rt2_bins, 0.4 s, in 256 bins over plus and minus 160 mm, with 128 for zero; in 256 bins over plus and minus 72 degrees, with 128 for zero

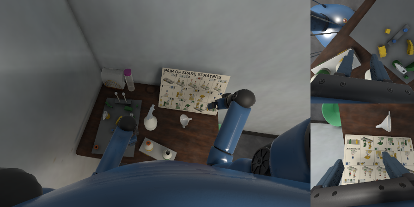R 426 -382 279, 34 -2 -94, 1 100 -2, 94. L 320 110 160, -5 9 -99, 94 34 -2, 41. Base. Camera 94 -6 990, 47 -5 -88, -10 -100 0

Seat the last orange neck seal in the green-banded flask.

0 128 128 128 128 128 128 0 143 218 103 135 130 135 142 128 128 128
